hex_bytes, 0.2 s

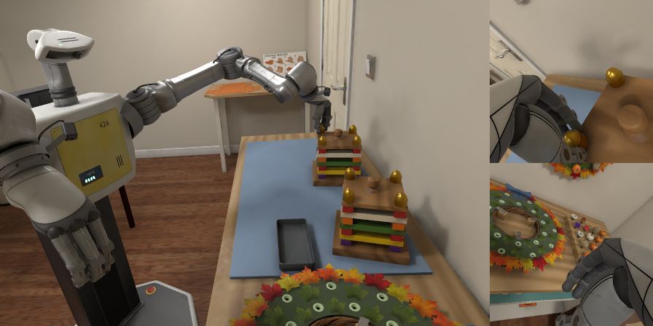R -249 298 351, 0 100 0, 79 0 -61, 30, tips 15 28 134, 25 73 135, 7 74 135, -11 74 132. L 247 386 1091, 0 100 0, -63 0 -77, 19, tips 16 -32 134, 25 -67 135, 6 -68 136, -11 -63 132. Base. Camera 558, -3 42 91, 100 8 0

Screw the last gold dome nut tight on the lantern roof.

7FB7FE800800800800B5F80080080080080080080080080080080080080480480080A7FECE5F738047F48007FB8138008038147FF800800800800800800
